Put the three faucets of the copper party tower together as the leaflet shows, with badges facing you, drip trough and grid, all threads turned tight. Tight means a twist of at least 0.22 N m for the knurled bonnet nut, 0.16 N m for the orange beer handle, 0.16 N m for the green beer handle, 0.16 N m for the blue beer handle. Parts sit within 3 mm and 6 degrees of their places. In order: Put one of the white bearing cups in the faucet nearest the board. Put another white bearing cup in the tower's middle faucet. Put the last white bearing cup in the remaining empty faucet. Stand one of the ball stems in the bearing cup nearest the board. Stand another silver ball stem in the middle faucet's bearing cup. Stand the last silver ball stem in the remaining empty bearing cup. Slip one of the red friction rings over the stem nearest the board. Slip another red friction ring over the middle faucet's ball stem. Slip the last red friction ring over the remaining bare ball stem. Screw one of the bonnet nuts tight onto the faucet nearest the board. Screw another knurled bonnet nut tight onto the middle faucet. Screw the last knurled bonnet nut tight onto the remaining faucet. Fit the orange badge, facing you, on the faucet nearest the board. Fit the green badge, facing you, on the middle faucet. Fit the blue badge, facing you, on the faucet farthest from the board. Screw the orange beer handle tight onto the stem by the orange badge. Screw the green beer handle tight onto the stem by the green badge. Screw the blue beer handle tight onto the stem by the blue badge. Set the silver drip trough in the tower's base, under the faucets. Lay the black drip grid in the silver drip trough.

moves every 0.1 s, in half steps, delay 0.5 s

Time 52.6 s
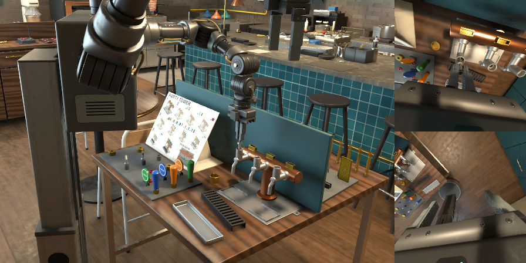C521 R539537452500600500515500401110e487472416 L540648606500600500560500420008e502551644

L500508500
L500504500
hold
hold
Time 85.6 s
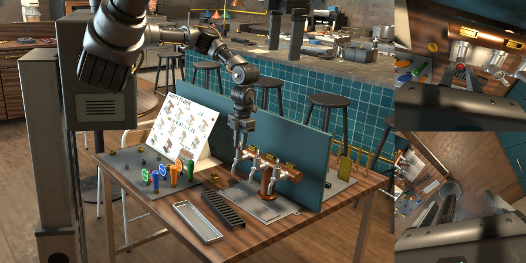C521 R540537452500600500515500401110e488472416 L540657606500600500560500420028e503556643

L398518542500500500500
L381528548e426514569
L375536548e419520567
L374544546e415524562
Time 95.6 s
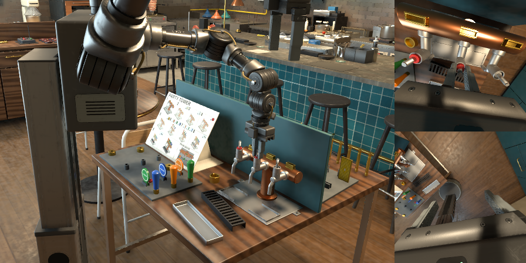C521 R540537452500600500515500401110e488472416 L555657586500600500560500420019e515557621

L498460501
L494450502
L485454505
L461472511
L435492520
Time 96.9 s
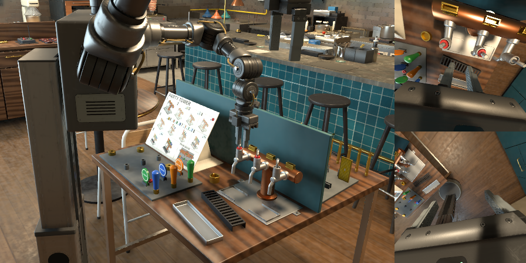C521 R540537452500600500515500401110e488472416 L537648592501600501560500420028e508550637

L374560540
L378564539
L378566539e413554548
L380566538e402548548
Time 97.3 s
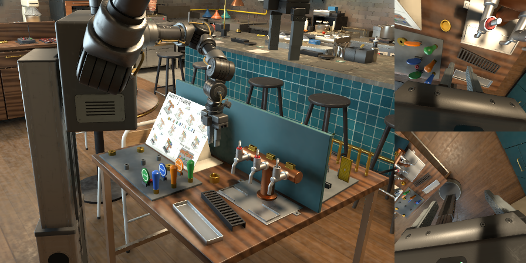C521 R539537452500600500515500401110e488472416 L510652600501600500560500420028e496554652

L380566538
L382566537
L391564534
L410560528
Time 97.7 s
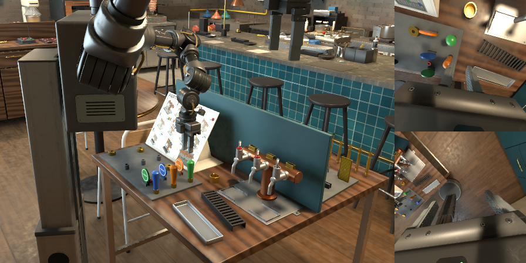C521 R540537452500600500515500401110e488472416 L485664608500600500560500420028e482566662

L443558519
L474552511
L494538502
L501522497e491514497
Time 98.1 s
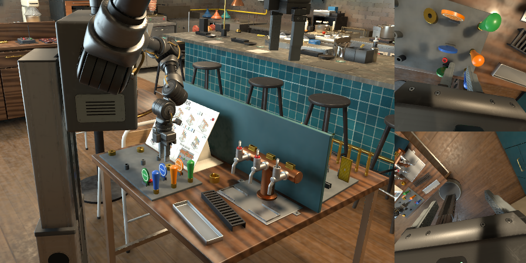C521 R540537452500600500515500401110e488472416 L464676615500600501560500420028e460575671

L501508497e491508499
hold
hold
hold
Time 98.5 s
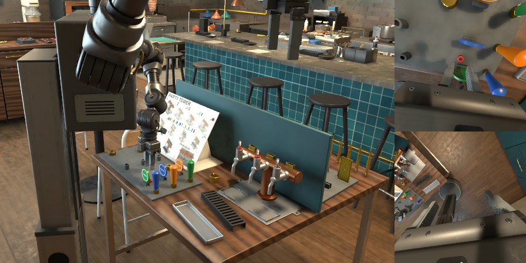C521 R539537452500600500515500401110e488472416 L448689620500600501560500420028e446580674

L502500499
hold
hold
hold
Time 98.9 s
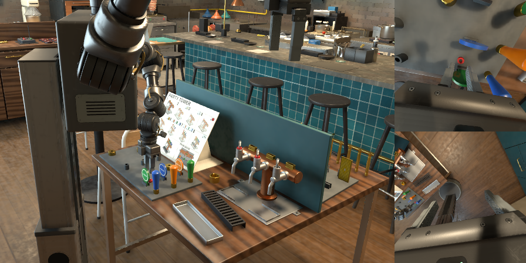C521 R540537452500600500515500401110e488472416 L448692620500600500560500420028e445582673

L500500500
hold
L502500499
hold
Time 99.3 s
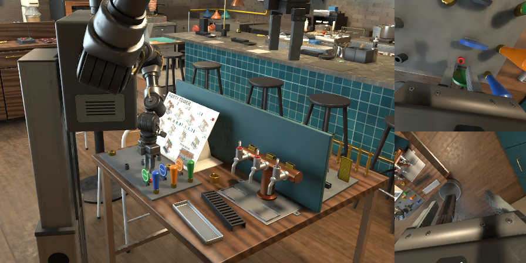C521 R540537452500600500515500401110e488472416 L448692620500600500560500420028e445582673

hold
L500514500
L500530500
L500542500
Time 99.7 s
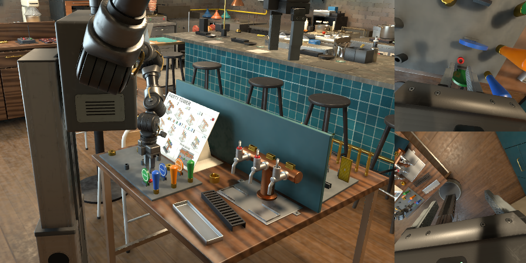C521 R539537452500600500515500401110e488472416 L448692620500600500560500420028e445582673

L502544499
L502540499
L500528500
L500516500
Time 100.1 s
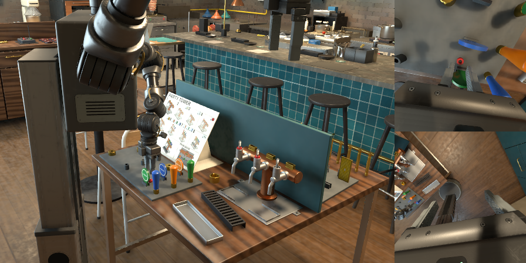C521 R539537452500600500515500401110e488472416 L448694620500600500560500420028e445583673

hold
hold
L500498500500500500487
hold
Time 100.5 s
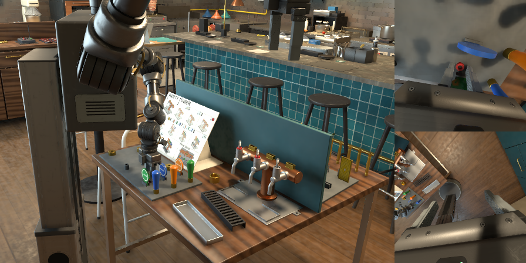C521 R540537452500600500515500401110e488472416 L449702620500600500560500420028e446588670

hold
hold
hold
hold
L500500500500500500496
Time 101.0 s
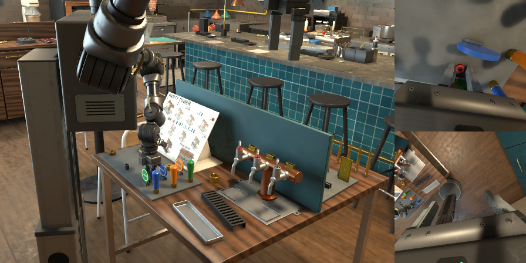C521 R539537452500600500515500401110e488472416 L449703620500600500560500420028e447589669

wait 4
L498500501
hold
hold
L498500501
hold
hold
L500478500
L502454499
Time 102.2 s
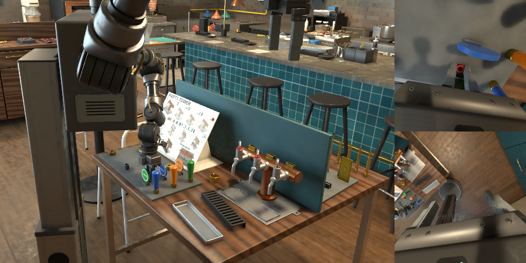C521 R539537452500600500515500401110e488472416 L449703620500600500560500420019e446589669

L509426495
L520408489
L544394479e541452509
L568392469e583458495
L594406458e626468473
L611426454e647470453
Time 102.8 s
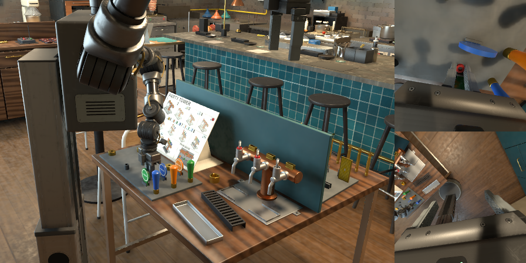C521 R540537452500600500515500401110e488472416 L448699620500600500560500420019e445586671

L624444448
L629454444
L628460442
L626460443
